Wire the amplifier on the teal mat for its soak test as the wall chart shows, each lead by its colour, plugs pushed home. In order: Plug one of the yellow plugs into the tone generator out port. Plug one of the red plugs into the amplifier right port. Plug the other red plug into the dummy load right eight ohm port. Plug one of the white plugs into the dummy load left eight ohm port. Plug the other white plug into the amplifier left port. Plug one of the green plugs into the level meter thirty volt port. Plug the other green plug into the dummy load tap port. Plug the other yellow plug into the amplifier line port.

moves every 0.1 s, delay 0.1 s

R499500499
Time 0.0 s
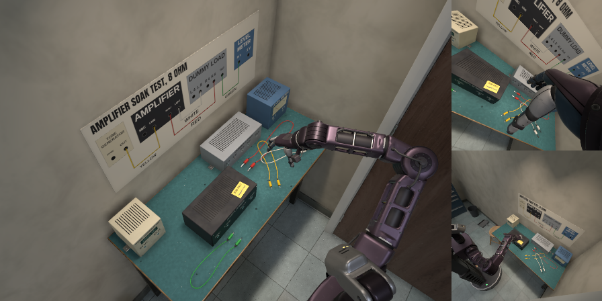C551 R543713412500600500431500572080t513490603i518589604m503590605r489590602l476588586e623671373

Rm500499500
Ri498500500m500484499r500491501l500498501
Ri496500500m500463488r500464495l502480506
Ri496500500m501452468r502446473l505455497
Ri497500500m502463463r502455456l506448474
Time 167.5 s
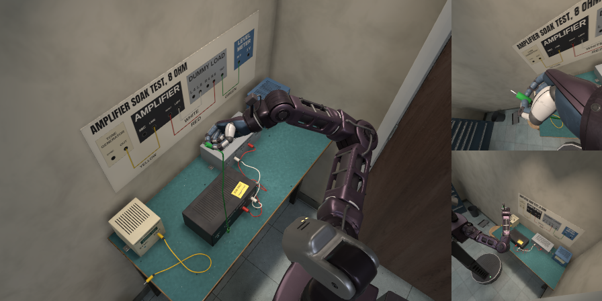C551 R487654374440533427438538568001t514528590i515547592m505537553r491536547l482535543e587665389

hold
hold
hold
hold
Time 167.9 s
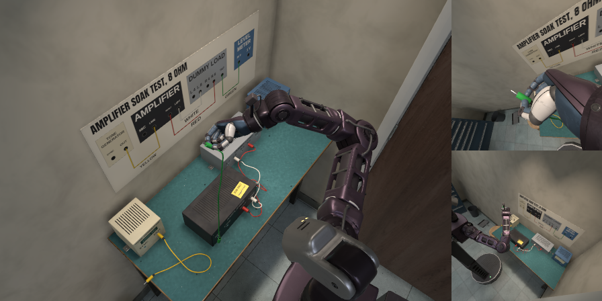C551 R487654374440533427438538568001t514528590i515547592m505537553r491536547l482535543e587665389

hold
hold
hold
hold
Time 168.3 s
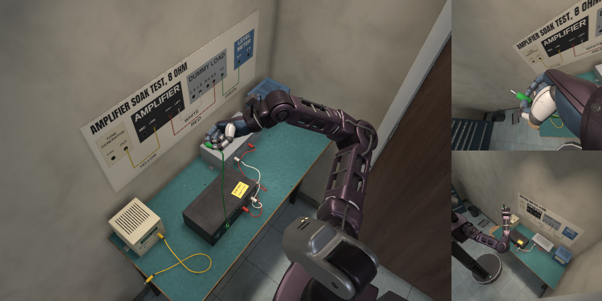C551 R487654374440533427438538568001t514528590i515547592m505537553r491536547l482535543e587665389

hold
hold
hold
hold
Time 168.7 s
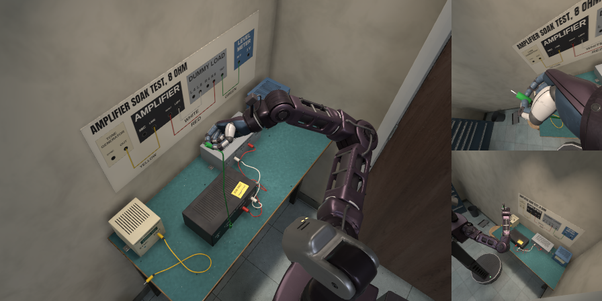C551 R487654374440533427438538568001t514528590i515547592m505537553r491536547l482535543e587665389

hold
hold
hold
Ri504484488r500501500
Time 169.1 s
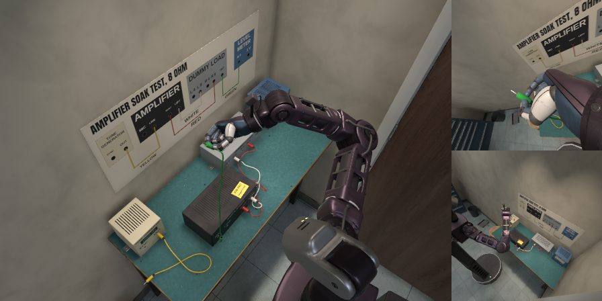C551 R487654374440533427438538568001t514528590i515547592m505537553r491536547l482535543e587665389

hold
hold
hold
hold
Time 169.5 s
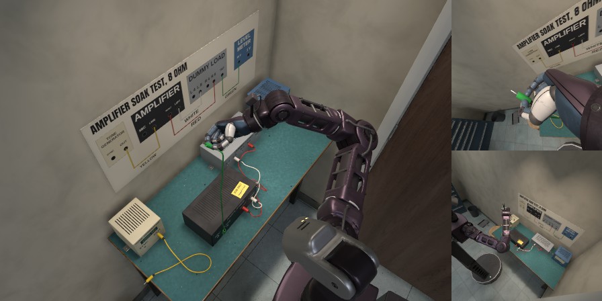C551 R487654374440533427438538568001t514528590i515547592m505537553r492536547l482535543e587665389

hold
hold
hold
hold
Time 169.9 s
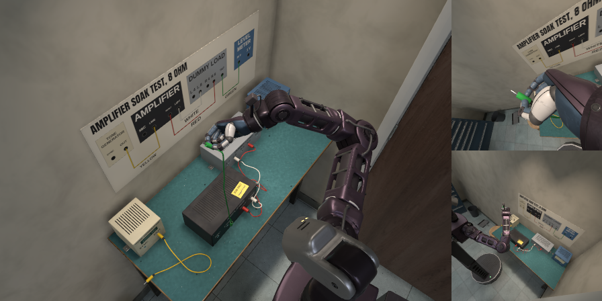C551 R487654374440533427438538568001t514528590i515547592m505537553r492536547l482535543e587665389

hold
hold
hold
hold
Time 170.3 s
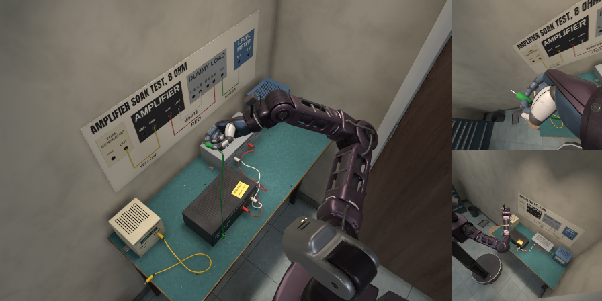C551 R487654374440533427438538568001t514528590i515547592m505537553r492536547l482535543e587665389

hold
hold
hold
hold
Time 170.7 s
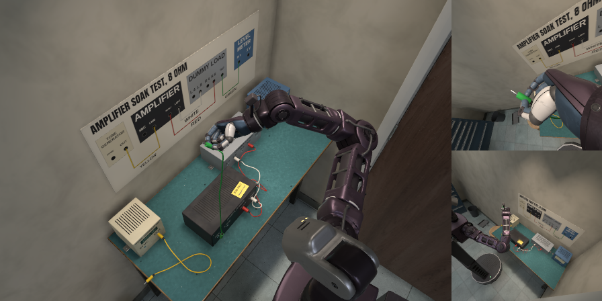C551 R487654374440533427438538568001t514528590i515547592m505537553r492536547l482535543e587665389

hold
hold
hold
hold
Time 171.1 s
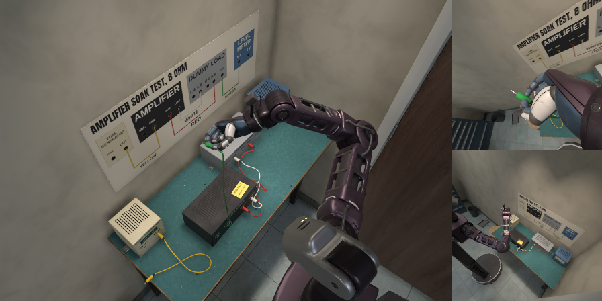C551 R487654374440533427438538568001t514528590i515547592m505537553r492536547l482535543e587665389

hold
hold
hold
hold
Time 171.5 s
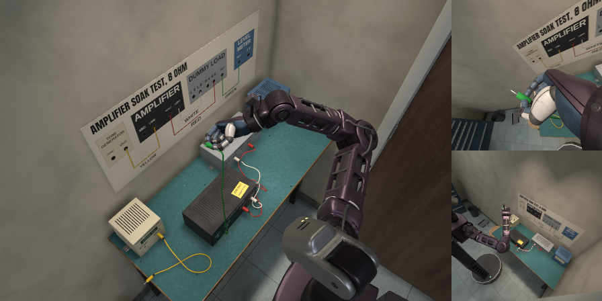C551 R487654374440533427438538568001t514528590i515547592m505537553r492536547l482535543e587665389

hold
hold
hold
hold
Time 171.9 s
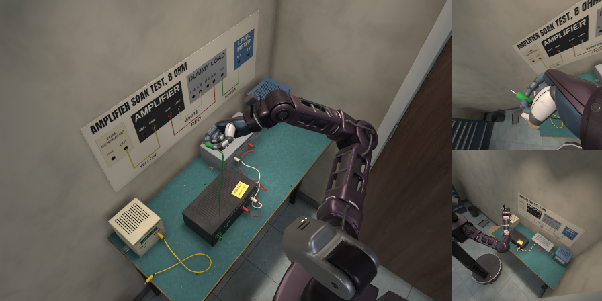C551 R487654374440533427438538568001t514528590i515547592m505537553r492536547l482535543e587665389

hold
hold
hold
hold
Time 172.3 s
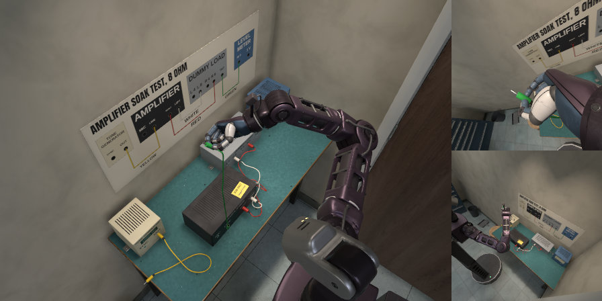C551 R487654374440533427438538568001t514528590i515547592m505537553r492536547l482535543e587665389

hold
hold
hold
hold
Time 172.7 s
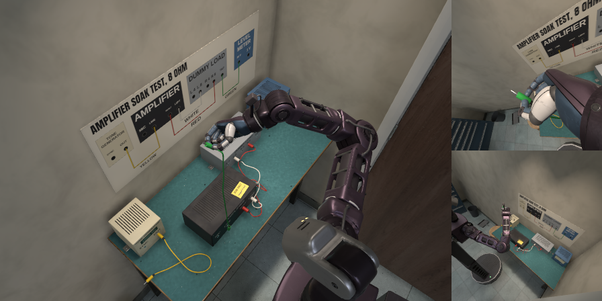C551 R487654374440533427438538568001t514528590i515547592m505537553r492536547l482535543e587665389

hold
hold
hold
hold
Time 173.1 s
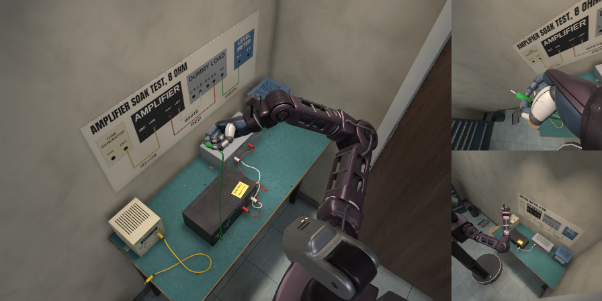C551 R487654374440533427438538568001t514528590i515547592m505537553r492536547l482535543e587665389

hold
hold
hold
hold
